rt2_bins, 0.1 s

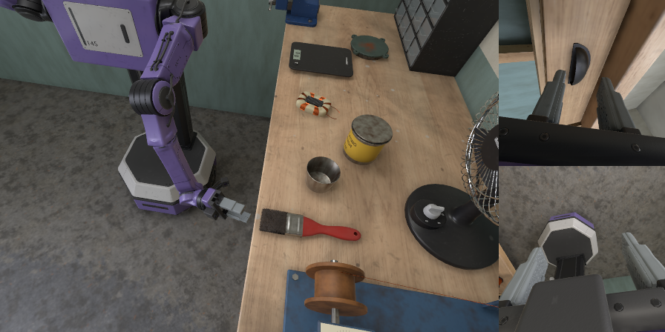R 480 -200 1028, 0 0 -100, 0 -100 0, 94. L 515 491 734, 36 87 35, 0 -38 93, 40. Camera 886 530 1476, -59 -5 -81, -15 99 5

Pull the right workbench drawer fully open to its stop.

0 128 128 128 128 128 128 0 133 132 130 127 131 118 183
